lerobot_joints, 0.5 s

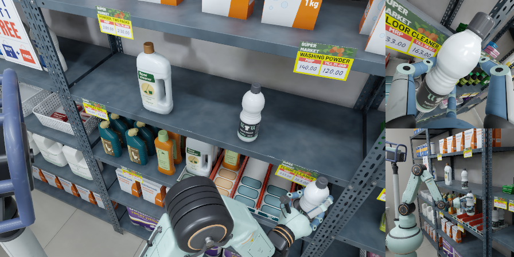R joints 47 16 136 -25 -70 102, 450 -348 331, 91 -40 2, -40 -91 3, 77, tips 0 -36 147, 40 32 147, -41 31 147. Torso joints 313. Base. Camera -122 -197 1071, 66 29 -69, 40 -91 0
{"j1.pos": 47.4, "j2.pos": 15.8, "j3.pos": 136.3, "j4.pos": -24.9, "j5.pos": -70.1, "j6.pos": 101.7, "grip.pos": 54, "thumb_x.pos": 0.0, "thumb_y.pos": -36.0, "thumb_z.pos": 147.4, "index_x.pos": 39.8, "index_y.pos": 32.3, "index_z.pos": 146.6, "middle_x.pos": -41.0, "middle_y.pos": 31.4, "middle_z.pos": 146.6, "t1.pos": 313.2, "forward.pos": 0.0, "left.pos": 0.0, "turn_left.pos": 0.0}

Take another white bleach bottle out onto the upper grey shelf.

{"j1.pos": 35.7, "j2.pos": -4.9, "j3.pos": 139.2, "j4.pos": -10.4, "j5.pos": -50.7, "j6.pos": 97.8, "grip.pos": 44, "thumb_x.pos": 0.0, "thumb_y.pos": -9.2, "thumb_z.pos": 138.0, "index_x.pos": 31.2, "index_y.pos": 15.9, "index_z.pos": 145.2, "middle_x.pos": -30.1, "middle_y.pos": 15.7, "middle_z.pos": 145.1, "t1.pos": 313.3, "forward.pos": 0.0, "left.pos": 0.0, "turn_left.pos": 0.0}
